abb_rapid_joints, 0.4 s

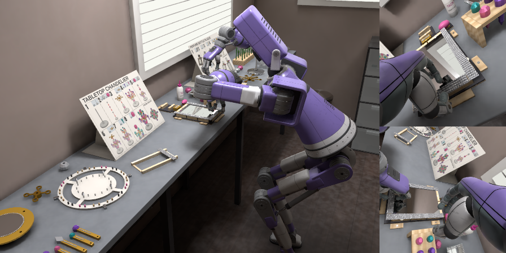R joints 148 74 -83 116 107 -75 1, 471 -231 203, 0 0 -100, 71 70 0, 35, tips 15 22 125, 23 71 125, 6 72 126, -10 40 66. L joints 136 9 -100 122 59 -86 105, 421 -91 28, -3 1 -100, -98 20 4, 11, tips 17 -28 107, 18 -66 108, 6 -43 67, -10 -41 60. Torso joints 253. Base. Camera 76 1629 827, 25 -86 -45, -97 -26 -3
T_ROB_R: MoveAbsJ [148.0,73.9,-83.3,115.6,107.5,-74.6,0.8], vmax, fine, tool0;
T_ROB_R: g_MoveTo 34.5;
T_ROB_R: Set_thumb [14.6,21.8,124.6];
T_ROB_R: Set_index [23.4,71.0,125.4];
T_ROB_R: Set_middle [5.9,71.7,125.6];
T_ROB_R: Set_ring [-10.0,40.1,66.3];
T_ROB_L: MoveAbsJ [136.0,9.4,-100.0,122.3,58.8,-86.0,104.9], vmax, fine, tool0;
T_ROB_L: g_MoveTo 11.1;
T_ROB_L: Set_thumb [17.5,-28.3,106.6];
T_ROB_L: Set_index [17.9,-65.8,108.2];
T_ROB_L: Set_middle [6.2,-43.1,66.6];
T_ROB_L: Set_ring [-9.9,-41.1,59.6];
Set_torso [252.5];
Set_base [0.0,0.0,0.0];

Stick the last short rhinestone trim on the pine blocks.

T_ROB_R: MoveAbsJ [147.9,73.9,-83.3,115.5,107.4,-74.5,0.6], vmax, fine, tool0;
T_ROB_R: g_MoveTo 34.6;
T_ROB_R: Set_thumb [14.7,21.2,124.6];
T_ROB_R: Set_index [23.4,70.3,125.3];
T_ROB_R: Set_ring [-10.0,40.1,66.4];
T_ROB_L: MoveAbsJ [139.4,12.6,-98.7,128.0,59.9,-86.7,105.8], vmax, fine, tool0;
T_ROB_L: g_MoveTo 10.5;
T_ROB_L: Set_thumb [17.4,-28.1,106.7];
T_ROB_L: Set_index [17.9,-64.8,108.2];
T_ROB_L: Set_middle [6.2,-43.0,73.7];
T_ROB_L: Set_ring [-9.9,-40.2,65.9];
Set_base [-0.1,-0.2,0.0];
